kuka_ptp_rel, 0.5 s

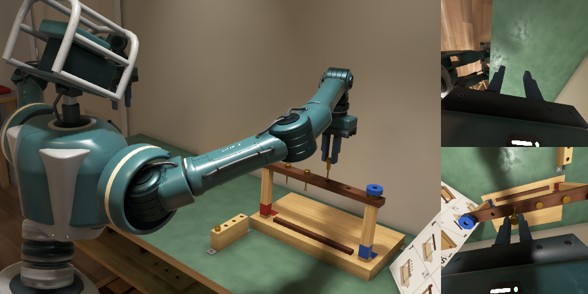R joints 114 38 -105 55 -75 101 16, 572 -344 293, -1 -1 -100, 0 100 -1, 16. L joints 122 63 -92 101 110 -113 -50, 400 331 334, -1 1 -100, 100 -2 -1, 39. Torso joints 365. Base. Camera -477 -886 764, 70 62 -36, 67 -74 2

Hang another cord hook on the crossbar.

R: PTP_REL {A1 -2.22, A2 1.45, A3 -0.19, A4 2.85, A5 -0.65, A6 -2.84, A7 1.25}
R: GRIP(0.3)
